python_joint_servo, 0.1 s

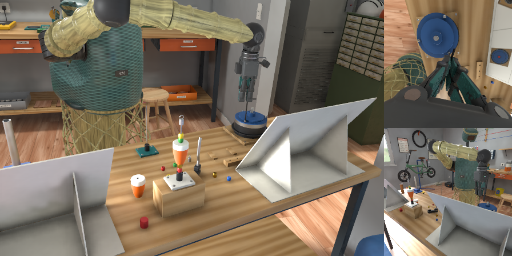R joints 114 -2 73 82 116 77 20, 681 288 183, 1 1 -100, 85 -53 0, 3. Torso joints 554. Camera 1502 -578 613, -72 54 -44, 58 81 5
arm.servo_j([1.990, -0.035, 1.280, 1.438, 2.033, 1.338, 0.350])
arm.gripper.move(0.003)
torso.move(0.554)

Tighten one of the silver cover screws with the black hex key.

arm.servo_j([2.032, -0.058, 1.227, 1.436, 2.092, 1.304, 0.773])
arm.gripper.move(0.000)
